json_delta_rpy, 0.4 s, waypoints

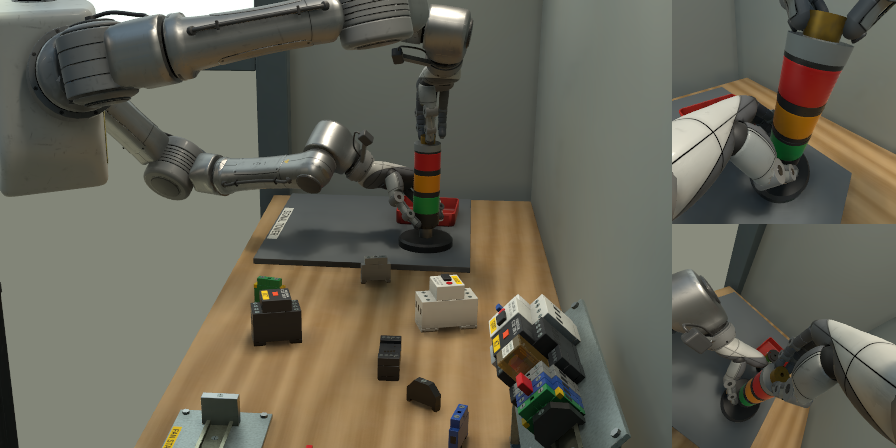R 727 -73 229, -1 -1 -100, 41 91 -1, 20, tips 16 33 134, 26 69 136, 7 70 135, -12 64 131. L 726 -72 65, 22 -66 -72, -94 -33 1, 40, tips 14 -23 133, 25 -79 135, 7 -80 135, -11 -73 132. Base. Camera -207 -1614 656, 41 85 -32, 90 -44 -1

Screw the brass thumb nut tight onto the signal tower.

{"right": {"position": {"x": 0.1, "y": 0.6, "z": 0.3}, "rotation": {"roll": 0.5, "pitch": -0.3, "yaw": -33.6}, "grip": 0.05, "thumb": {"thumb_x": 0.6, "thumb_y": 13.8, "thumb_z": -4.4}, "index": {"index_x": -2.4, "index_y": -10.1, "index_z": -3.4}, "middle": {"middle_x": -0.2, "middle_y": -4.4, "middle_z": -1.4}, "ring": {"ring_x": 0.4, "ring_y": 0.2, "ring_z": 0.0}}, "left": {"position": {"x": 0.0, "y": 0.6, "z": -5.1}, "rotation": {"roll": 0.5, "pitch": -0.3, "yaw": 0.1}, "grip": 0.24, "thumb": {"thumb_x": 0.0, "thumb_y": -37.9, "thumb_z": -13.0}, "index": {"index_x": -2.5, "index_y": 25.8, "index_z": -7.7}, "middle": {"middle_x": -0.1, "middle_y": 16.5, "middle_z": -5.7}, "ring": {"ring_x": 0.0, "ring_y": 0.1, "ring_z": 0.0}}}
